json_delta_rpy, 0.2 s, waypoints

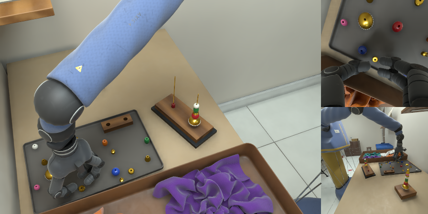R 969 -107 40, 1 0 -100, -77 -64 -1, 17, tips 0 -20 159, 15 19 161, -15 18 160. Base. Camera 807 324 820, -9 -66 -75, -99 13 1

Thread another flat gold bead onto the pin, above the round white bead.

{"arm": {"position": {"x": 1.7, "y": 0.1, "z": -7.0}, "thumb": {"thumb_x": 0.0, "thumb_y": -0.2, "thumb_z": 0.0}, "index": {"index_x": 0.0, "index_y": 0.5, "index_z": -0.1}, "middle": {"middle_x": 0.0, "middle_y": 0.3, "middle_z": 0.1}}, "base": {"forward": 0.0, "left": -0.1, "turn_left": 0.0}}
